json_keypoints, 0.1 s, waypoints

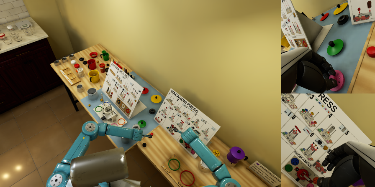R 484 -405 178, 0 0 -100, 77 -64 0, 27, tips 15 26 125, 24 68 126, 6 68 126. L 539 -41 26, 0 0 -100, -94 -35 0, 6, tips 16 -37 125, 24 -59 125, 7 -58 125. Base. Camera -84 -180 1199, 65 12 -75, 17 -99 0
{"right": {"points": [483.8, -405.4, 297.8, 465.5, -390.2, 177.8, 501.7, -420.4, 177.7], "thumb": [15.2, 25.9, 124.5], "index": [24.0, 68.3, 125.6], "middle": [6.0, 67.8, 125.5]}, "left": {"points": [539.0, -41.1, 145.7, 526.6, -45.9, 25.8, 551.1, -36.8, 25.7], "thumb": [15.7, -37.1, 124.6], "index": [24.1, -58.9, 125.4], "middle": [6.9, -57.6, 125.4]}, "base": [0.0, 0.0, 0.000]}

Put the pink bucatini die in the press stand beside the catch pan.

{"right": {"points": [483.7, -405.9, 297.3, 465.2, -390.6, 177.4, 501.9, -420.3, 177.3], "thumb": [15.3, 25.6, 124.6], "index": [23.9, 67.9, 125.8], "middle": [6.0, 68.0, 125.6]}, "left": {"points": [540.0, -40.9, 158.7, 530.4, -44.7, 38.8, 549.2, -37.7, 38.7], "thumb": [16.2, -45.5, 122.2], "index": [23.0, -55.4, 124.3], "middle": [6.5, -52.9, 123.6]}, "base": [-0.7, 0.1, 0.000]}
